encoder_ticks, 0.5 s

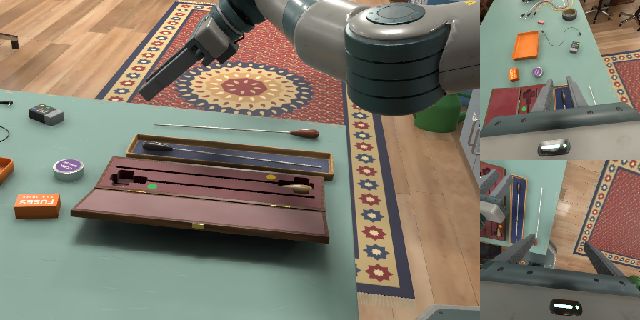R joints 104 40 -92 92 -79 97 -128, 644 -247 278, 0 0 -100, 0 -100 0, 128. L joints 78 13 -87 87 -145 75 -106, 798 -24 128, 71 -6 -71, -9 -100 0, 36. Torso joints 690. Camera 656 907 531, -1 -87 -50, -100 -2 6
3236,2502,1005,3089,1151,3154,594,128,2938,2201,1061,3043,402,2898,846,36,690

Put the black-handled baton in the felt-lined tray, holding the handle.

3236,2502,1005,3089,1151,3154,594,128,2955,2202,1067,3049,420,2911,840,36,690
